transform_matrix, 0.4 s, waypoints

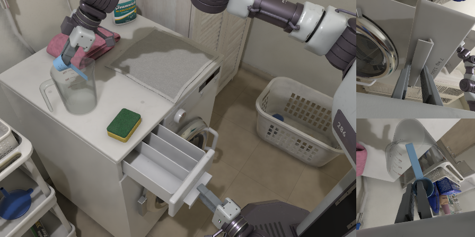R 774 -407 277, 58 10 -81, -16 99 0, 9. L 423 -105 14, 53 -84 0, 0 0 100, 24. Camera 596 304 860, -14 -62 -77, -99 16 5
right matrix: -0.798 -0.161 0.580 0.774 -0.130 0.987 0.095 -0.407 -0.588 0.001 -0.809 0.277; gripper: 0.009
left matrix: 0.845 -0.003 0.535 0.423 0.535 0.003 -0.845 -0.105 0.001 1.000 0.005 0.014; gripper: 0.024

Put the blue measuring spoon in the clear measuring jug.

right matrix: -0.816 -0.161 0.556 0.774 -0.131 0.987 0.093 -0.405 -0.563 0.003 -0.826 0.220; gripper: 0.000
left matrix: 0.844 -0.002 0.537 0.425 0.537 0.001 -0.844 -0.104 0.001 1.000 0.002 0.013; gripper: 0.001
